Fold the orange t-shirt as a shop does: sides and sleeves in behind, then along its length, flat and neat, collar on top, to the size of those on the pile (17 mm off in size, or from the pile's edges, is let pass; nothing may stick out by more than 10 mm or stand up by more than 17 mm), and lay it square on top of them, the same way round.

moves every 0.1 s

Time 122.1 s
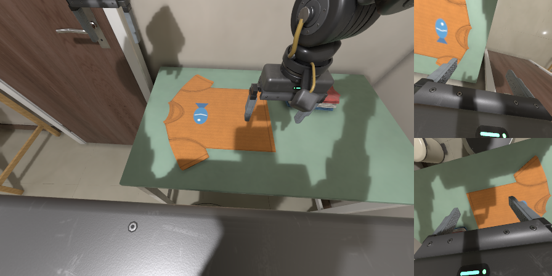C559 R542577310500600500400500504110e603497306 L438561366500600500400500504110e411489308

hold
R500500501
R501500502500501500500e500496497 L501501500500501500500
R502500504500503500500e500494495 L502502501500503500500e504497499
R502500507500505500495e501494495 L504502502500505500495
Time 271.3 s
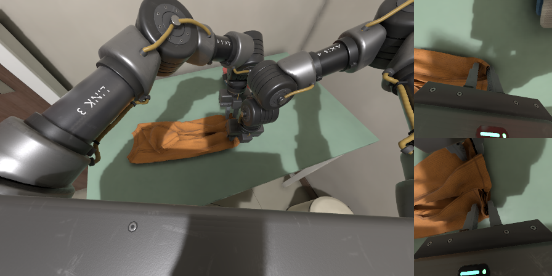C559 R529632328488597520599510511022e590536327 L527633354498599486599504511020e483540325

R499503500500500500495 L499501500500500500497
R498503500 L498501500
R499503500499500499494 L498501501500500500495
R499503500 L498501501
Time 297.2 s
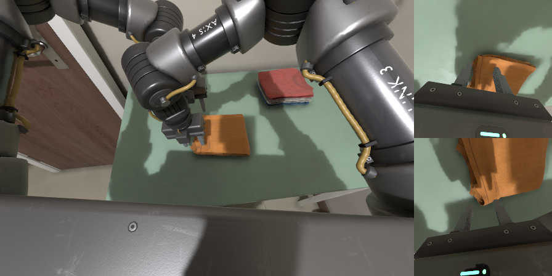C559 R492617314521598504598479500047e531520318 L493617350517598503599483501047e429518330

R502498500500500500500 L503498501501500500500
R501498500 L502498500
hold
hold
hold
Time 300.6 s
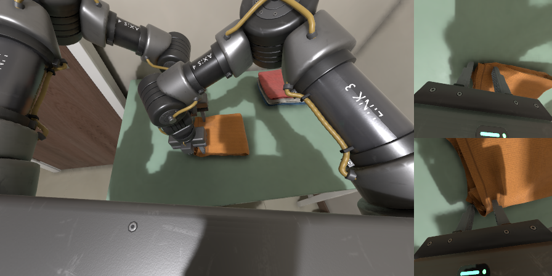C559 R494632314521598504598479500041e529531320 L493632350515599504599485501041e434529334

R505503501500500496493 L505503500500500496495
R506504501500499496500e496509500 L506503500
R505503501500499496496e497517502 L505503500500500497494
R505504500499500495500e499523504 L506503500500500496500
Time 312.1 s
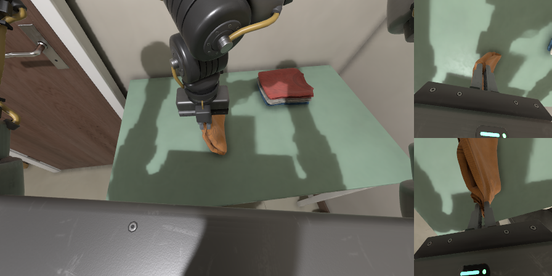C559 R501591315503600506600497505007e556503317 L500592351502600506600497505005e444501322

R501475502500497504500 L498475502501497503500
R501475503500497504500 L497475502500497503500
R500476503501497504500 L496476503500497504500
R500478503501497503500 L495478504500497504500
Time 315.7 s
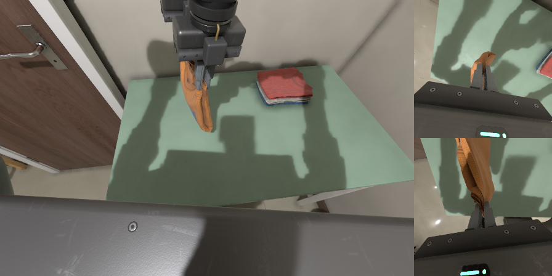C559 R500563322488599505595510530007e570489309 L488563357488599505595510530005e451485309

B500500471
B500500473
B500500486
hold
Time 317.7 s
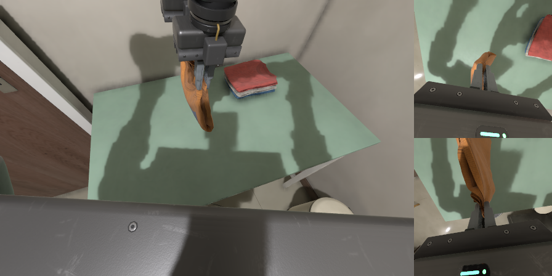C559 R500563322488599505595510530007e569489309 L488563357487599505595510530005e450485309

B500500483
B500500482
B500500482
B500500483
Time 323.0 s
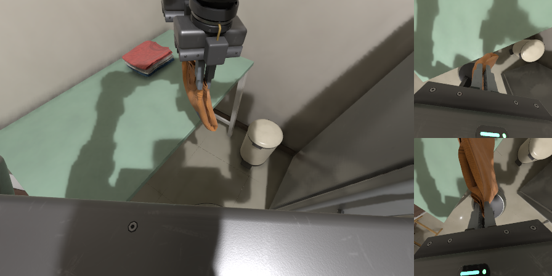C559 R500563322487599505595511530007e570489309 L489563357487599505595511530005e451485310

L497502503 B506501500
B517501500
B527500498
B536500496
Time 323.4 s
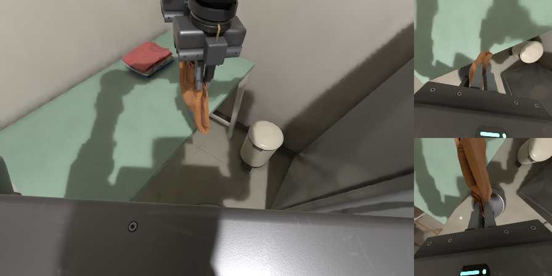C559 R500563322488599505595510530007e571489309 L488563357488599505595510530005e451485310

B544500497
B551500498
B557500498
R499500501 B563500498
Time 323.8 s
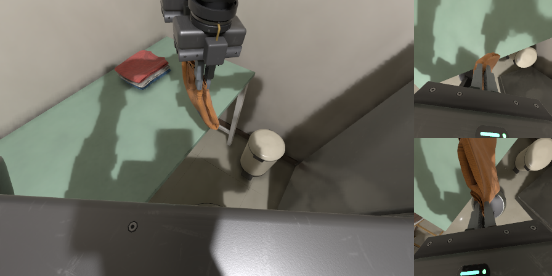C559 R500563322488599505595510530007e570489309 L488563357488599505595510530005e451485310

B566500498
B567500498
R500500500 B567500499
B565500499
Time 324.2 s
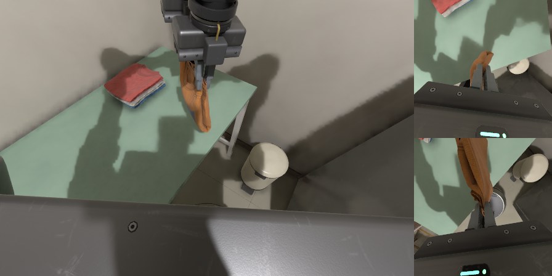C559 R500563322488599505595510530007e570489312 L488563357487599505595510530005e451485313

B561500499
B555500499
B549500500
B542500500
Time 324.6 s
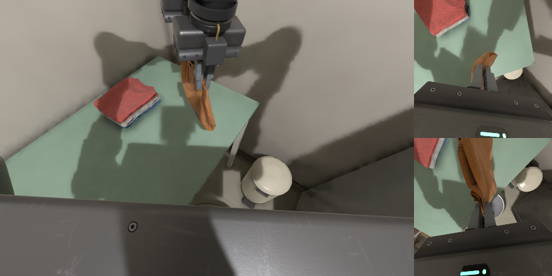C559 R500563322488599505595511530007e570489308 L488563357487599505595511530005e451485309

B532500500
B523500500
B513500500
B505500503
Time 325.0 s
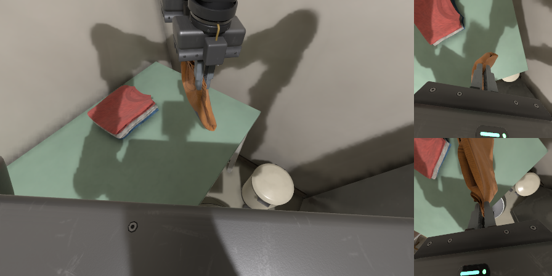C559 R500563322488599504595511530007e570489307 L488564356487599505595511530005e451485309

L500498497 B505500513
B512500529
L497501502 B520501543
R497502505 L496503505 B526501554
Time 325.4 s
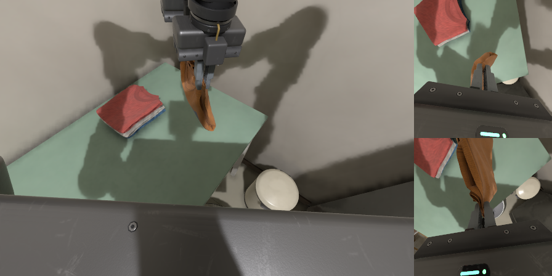C559 R499563322487599505595511530007e570489309 L488563357487599505595511530005e450485310

B530502562
B533502567
R499499497 B534502570
L499499499 B533502569
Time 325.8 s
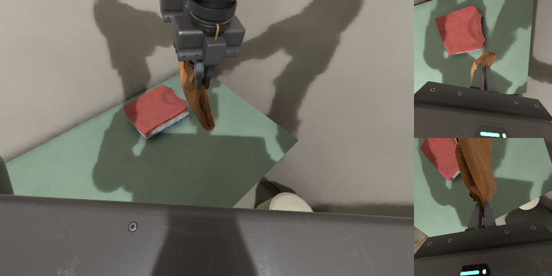C559 R499563322488599505595510530007e570489308 L488563357487599505595510530005e450485309

R499500500500499500500 B532502566
B529502558
B524501550
R501499499 L501499499 B517501536
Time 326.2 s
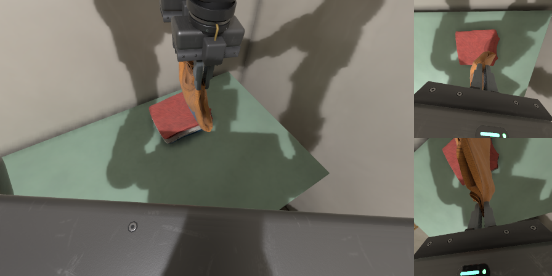C559 R499563322488599504595510531007e570489307 L488563356488599505595510530005e451485308

B511501524
hold
R502499498 L503499498
hold
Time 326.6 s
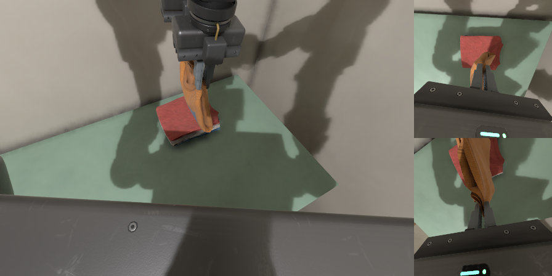C559 R499563322488599505595510531007e570489308 L488563357488599505595510530005e451485309

hold
hold
B500500500
hold
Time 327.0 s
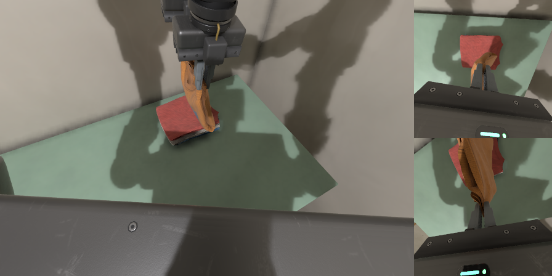C559 R500563322488599505595510531007e570489308 L489563357488599505595510530005e451485309

hold
hold
hold
hold
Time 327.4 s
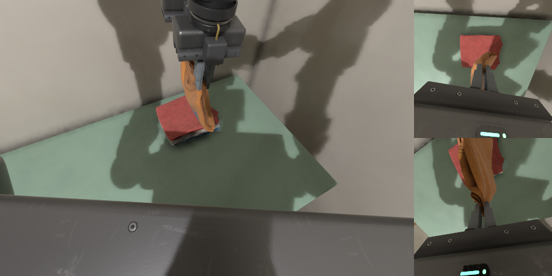C559 R499563322487599505595510531007e570489308 L488563357487599505595510530005e451485309

hold
hold
R498500500 L498500499
R496500500500499501500 L495500500500499501500
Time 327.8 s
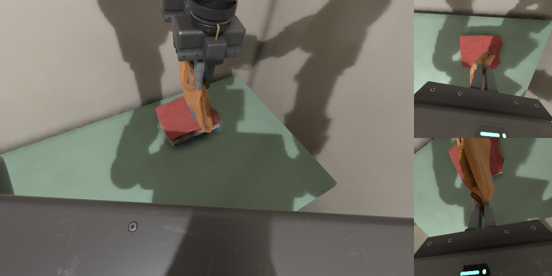C559 R499563322487599505595511531007e570489308 L488563356487599505595511530005e451485309

R495500500 L492500500
R493499501500499501500 L491499500499499501500
R492499501499498502500 L489499499499498502500
R490500501499498502500 L486500499500498502500e497495496
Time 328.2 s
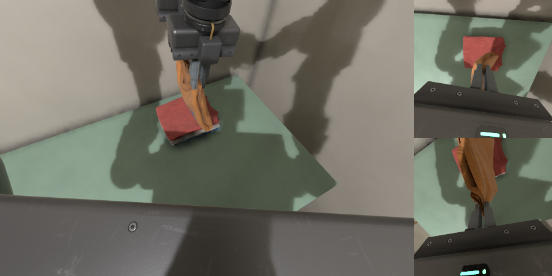C559 R497563322486599504594512532007e568489309 L485563356486599504594512532005e449485309

R489500501499498502500 L485500499500498502500e496493494
R487500500500497503500 L483500499499497502500e496494495
R486500500500497503500 L482499499499497503500e495497498
R485500500499497503500 L481500499499497503500e494498499
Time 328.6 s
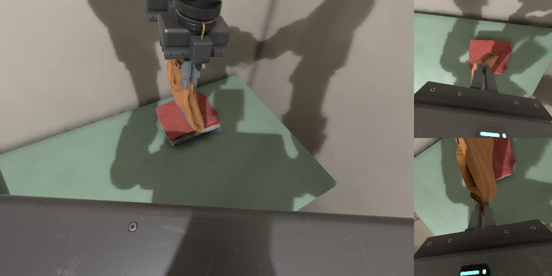C559 R491563322482598503592516535007e566491310 L478563356482598502592516536005e447483307

R484500500499497503500 L480500498499497503500
R484500500499496504500 L479500498499496504500
R483500499499496504500 L478500497499496504500
R482500499499496504500 L479500497499497504500
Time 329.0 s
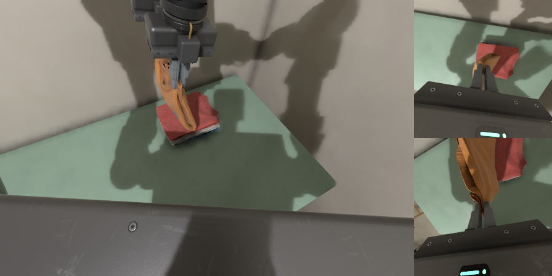C559 R485563322477597500589521540007e563492311 L469563355477597500589521540005e445482307

R481500498499496504500 L478500497499496504500
R481500498499496504500 L478500497499496504500
R481500497499496504500 L478500496499496504500
R481500497499498504500 L478500496499497504500
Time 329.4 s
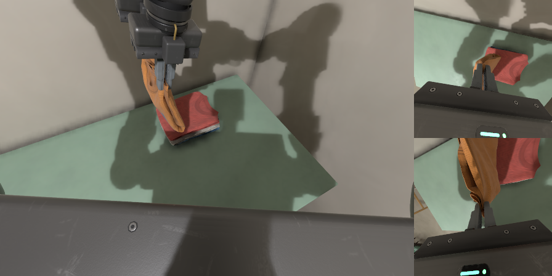C559 R477563321472596497586526544007e558495312 L460563354472596497586526544005e441481306

R480501496499499504500 L478500495498499504500
R479502496499499505500 L478501495498500505500
R478502495498500505500 L477502495498500505500
R479502495498500505500 L479503495498500505500
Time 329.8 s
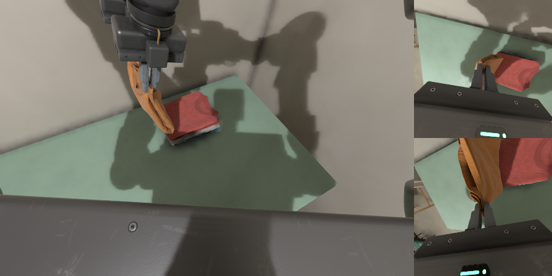C559 R468564320467594495584532544007e554498313 L450564352466594494583533544005e438481306

R480503495498500505500 L481503495498500504500
R483504495499500505500 L484504496499500504500
R486504495499500504500 L487504496499500504500
R490505496499500503500 L491505496499500504500
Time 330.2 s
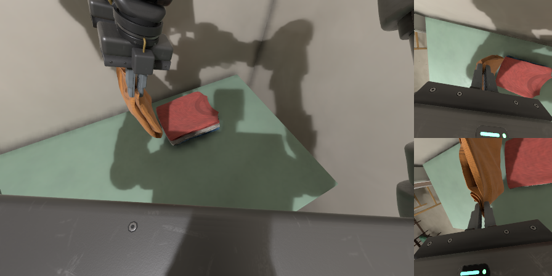C559 R461566318461592493582538543007e551501315 L443566350461592492581538544005e437481306

R493506497499500503500 L493506497
R496508497 L495508497
R497510498 L496510498e497502502
R497511498 L497511498
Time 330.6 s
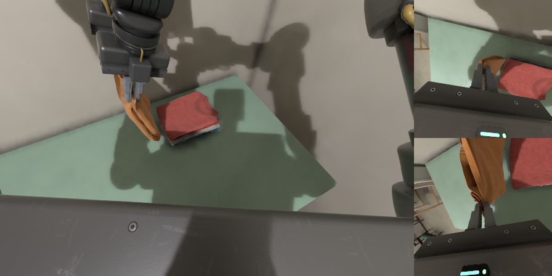C559 R458568317459591492581541543007e550504317 L441568349459591492581540543005e435482307

R498510498 L498510498
R499509499 L500508499
R499508500 L500508500
R499505500 L500506500
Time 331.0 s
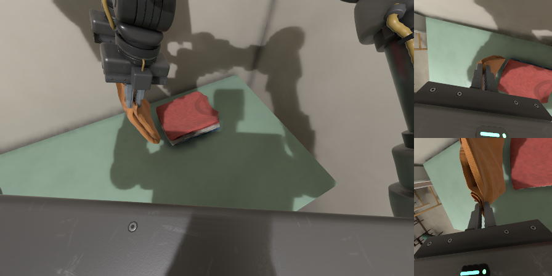C559 R457573316459591492581541543007e549507318 L440573348459591492581540543005e434483309

R500503500 L500503500
hold
hold
hold
hold
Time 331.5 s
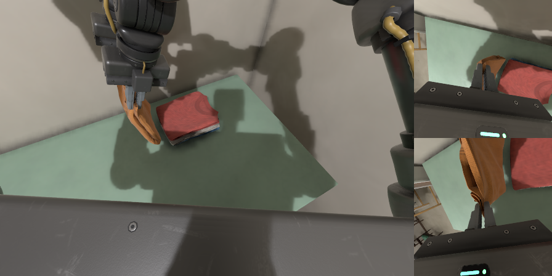C559 R457574316459591492581541543007e549507318 L440574348459591492581540543005e434484309

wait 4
L500501500
R500501499
R500503499 L500503499
R500504500 L500504499
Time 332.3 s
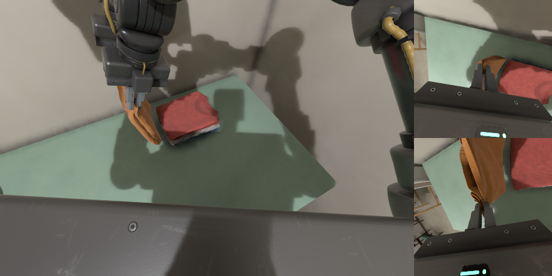C559 R457574316459591492581541543007e549507318 L440574348459591492581540543005e433484309

R501505500 L501505500
R501507500 L501506500
R502508500 L502508500
R502508500 L502509500
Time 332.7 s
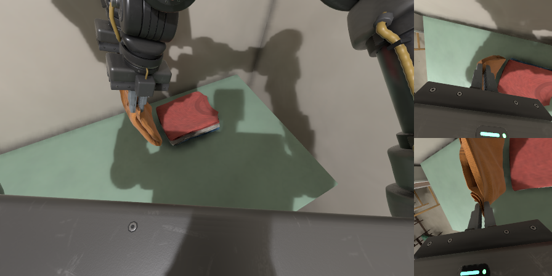C559 R458577316459591492581541543007e549509319 L441577348459591492581540543005e433486311

R502507501 L502508501
R503507501 L503507501
R505506502 L505506502
R506505503 L506505503
